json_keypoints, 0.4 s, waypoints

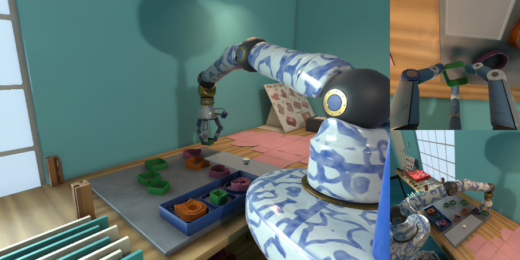R 678 -172 68, 0 0 -100, 36 93 0, 46, tips 0 -32 146, 26 15 146, -26 15 146. Base. Camera -122 499 354, 78 -59 -23, -61 -79 -3
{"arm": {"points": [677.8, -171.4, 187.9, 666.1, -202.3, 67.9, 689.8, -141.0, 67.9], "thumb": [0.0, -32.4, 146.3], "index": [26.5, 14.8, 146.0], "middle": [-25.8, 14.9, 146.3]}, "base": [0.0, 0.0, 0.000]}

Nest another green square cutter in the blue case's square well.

{"arm": {"points": [556.1, -81.7, 208.9, 543.9, -104.9, 89.1, 567.4, -59.3, 88.8], "thumb": [0.0, -25.4, 144.3], "index": [17.5, 9.9, 142.9], "middle": [-17.7, 10.4, 143.5]}}
